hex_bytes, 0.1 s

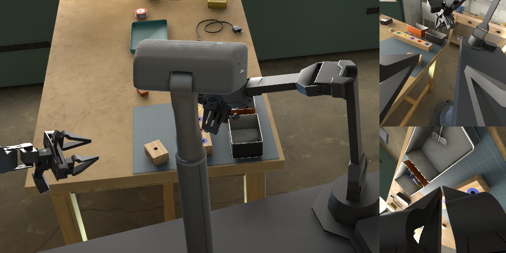R 8 1137 1405, 12 85 51, -36 51 -78, 3. L -337 1055 1204, 88 29 38, 39 4 -92, 66. Camera 1262, -5 64 77, 100 8 0

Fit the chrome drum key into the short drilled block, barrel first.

8507D881F7AD8748BDBA3800800800800800800000
